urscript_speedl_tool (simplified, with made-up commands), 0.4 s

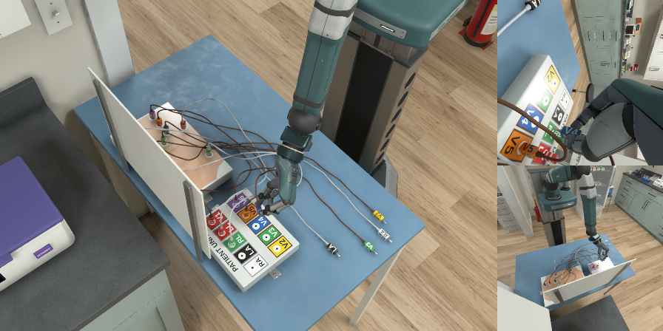R 39 1085 601, -68 71 -19, 29 3 -96, 1, tips 16 36 124, 17 58 125, 7 45 63. Base. Camera 1199, 1 83 55, 100 -1 0

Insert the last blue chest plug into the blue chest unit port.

speedl(in_tool([0.043, 0.017, 0.062, 0.00, -0.08, -0.08]), a=5)
rq_move(255)
set_thumb([-0.001, -0.007, 0.004])
set_index([0.000, 0.003, 0.004])
set_middle([0.000, 0.000, 0.000])
set_base([0.000, 0.000, 0.000])
